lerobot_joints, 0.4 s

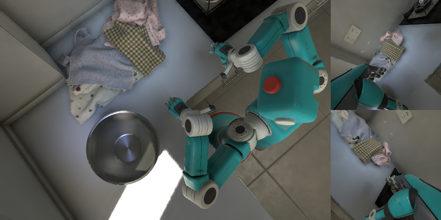R joints 125 11 -77 109 -95 104 -84, 297 40 214, 0 0 -100, 100 0 0, 63, tips 10 -8 81, 14 69 82, 3 70 83, -8 70 80, -19 69 68. L joints 65 106 -14 133 106 -83 39, 247 246 214, 2 -5 -100, -100 -1 -2, 63, tips 10 8 81, 14 -69 82, 3 -70 83, -8 -70 80, -19 -69 68. Torso joints 275. Camera 150 378 1038, 15 -11 -98, -63 -78 -1
{"right_j1.pos": 125.5, "right_j2.pos": 11.3, "right_j3.pos": -76.9, "right_j4.pos": 108.7, "right_j5.pos": -94.6, "right_j6.pos": 103.5, "right_j7.pos": -84.2, "right_grip.pos": 100, "right_thumb_x.pos": 9.8, "right_thumb_y.pos": -7.6, "right_thumb_z.pos": 81.3, "right_index_x.pos": 13.9, "right_index_y.pos": 69.4, "right_index_z.pos": 82.1, "right_middle_x.pos": 2.6, "right_middle_y.pos": 69.8, "right_middle_z.pos": 82.7, "right_ring_x.pos": -8.3, "right_ring_y.pos": 70.1, "right_ring_z.pos": 80.3, "right_little_x.pos": -18.6, "right_little_y.pos": 68.6, "right_little_z.pos": 67.6, "left_j1.pos": 64.8, "left_j2.pos": 106.1, "left_j3.pos": -14.4, "left_j4.pos": 132.9, "left_j5.pos": 106.3, "left_j6.pos": -82.9, "left_j7.pos": 39.4, "left_grip.pos": 100, "left_thumb_x.pos": 9.9, "left_thumb_y.pos": 7.6, "left_thumb_z.pos": 81.3, "left_index_x.pos": 13.9, "left_index_y.pos": -69.4, "left_index_z.pos": 82.1, "left_middle_x.pos": 2.6, "left_middle_y.pos": -69.7, "left_middle_z.pos": 82.7, "left_ring_x.pos": -8.3, "left_ring_y.pos": -70.3, "left_ring_z.pos": 80.2, "left_little_x.pos": -18.6, "left_little_y.pos": -68.6, "left_little_z.pos": 67.6, "t1.pos": 275.3}

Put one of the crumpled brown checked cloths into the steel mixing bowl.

{"right_j1.pos": 125.6, "right_j2.pos": 11.4, "right_j3.pos": -76.7, "right_j4.pos": 108.6, "right_j5.pos": -94.5, "right_j6.pos": 103.6, "right_j7.pos": -84.3, "right_grip.pos": 100, "right_thumb_x.pos": 9.8, "right_thumb_y.pos": -7.6, "right_thumb_z.pos": 81.3, "right_index_x.pos": 13.9, "right_index_y.pos": 69.4, "right_index_z.pos": 82.1, "right_middle_x.pos": 2.6, "right_middle_y.pos": 69.8, "right_middle_z.pos": 82.7, "right_ring_x.pos": -8.3, "right_ring_y.pos": 70.0, "right_ring_z.pos": 80.3, "right_little_x.pos": -18.6, "right_little_y.pos": 68.6, "right_little_z.pos": 67.6, "left_j1.pos": 72.3, "left_j2.pos": 93.6, "left_j3.pos": -32.7, "left_j4.pos": 123.8, "left_j5.pos": 94.6, "left_j6.pos": -74.5, "left_j7.pos": 43.6, "left_grip.pos": 100, "left_thumb_x.pos": 9.9, "left_thumb_y.pos": 7.6, "left_thumb_z.pos": 81.3, "left_index_x.pos": 13.9, "left_index_y.pos": -69.4, "left_index_z.pos": 82.1, "left_middle_x.pos": 2.6, "left_middle_y.pos": -69.7, "left_middle_z.pos": 82.7, "left_ring_x.pos": -8.3, "left_ring_y.pos": -70.3, "left_ring_z.pos": 80.2, "left_little_x.pos": -18.6, "left_little_y.pos": -68.6, "left_little_z.pos": 67.6, "t1.pos": 274.2}
